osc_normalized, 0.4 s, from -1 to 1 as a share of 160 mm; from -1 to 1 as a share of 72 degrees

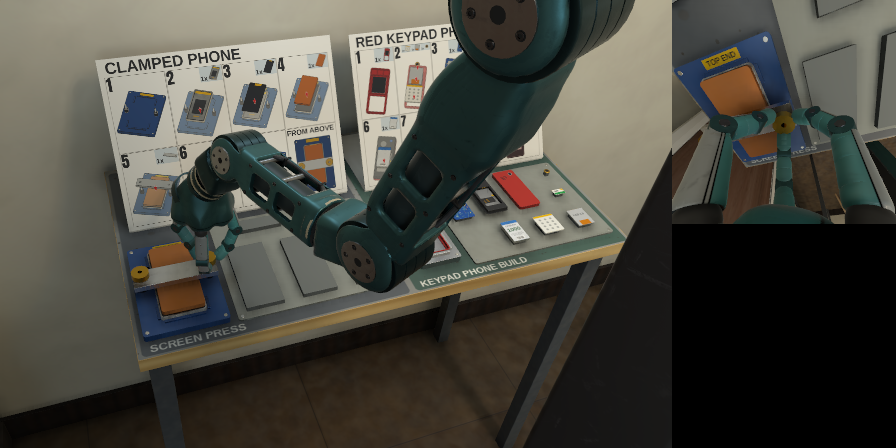R 512 35 45, 0 1 -100, -94 -33 0, 22, tips 0 -20 152, 17 10 152, -16 9 152. Base. Camera -151 439 818, 51 -54 -67, -68 -73 7

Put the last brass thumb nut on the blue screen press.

[-0.002, 0.000, 0.000, -0.001, 0.002, -0.047, 0.90, 0.000, 0.000, 0.000, 0.000, 0.000, 0.000, 0.000, 0.000, 0.000, 0.000, 0.000, 0.000]
